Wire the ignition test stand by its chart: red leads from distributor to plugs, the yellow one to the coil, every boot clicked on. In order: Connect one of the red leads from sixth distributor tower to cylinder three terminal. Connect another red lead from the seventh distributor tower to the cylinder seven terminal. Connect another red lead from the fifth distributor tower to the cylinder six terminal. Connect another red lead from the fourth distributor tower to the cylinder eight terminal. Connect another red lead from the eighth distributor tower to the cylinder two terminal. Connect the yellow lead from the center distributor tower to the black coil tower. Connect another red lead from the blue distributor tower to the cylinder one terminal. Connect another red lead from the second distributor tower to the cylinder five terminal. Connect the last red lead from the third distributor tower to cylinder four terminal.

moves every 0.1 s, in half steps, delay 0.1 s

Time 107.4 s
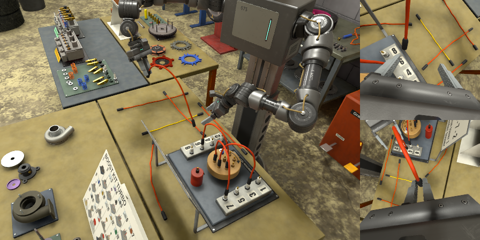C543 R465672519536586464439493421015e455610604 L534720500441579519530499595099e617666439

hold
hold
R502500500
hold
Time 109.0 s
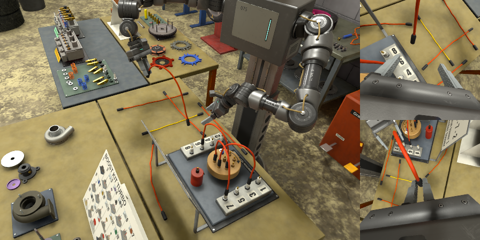C543 R465672519537586464439493421015e455610604 L534720500441579519530499595099e618666438

hold
hold
hold
hold
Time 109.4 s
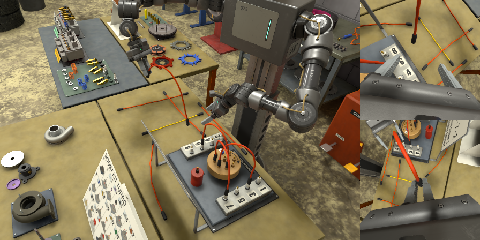C543 R465672519537586464439493421015e455610604 L534720500441579519530499595099e618666438

hold
hold
hold
hold
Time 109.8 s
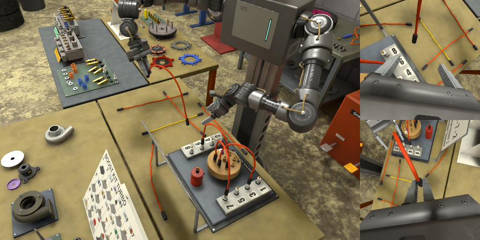C543 R465672519537586464439493421015e455610604 L534720500441579519530499595099e618666438

hold
hold
hold
hold
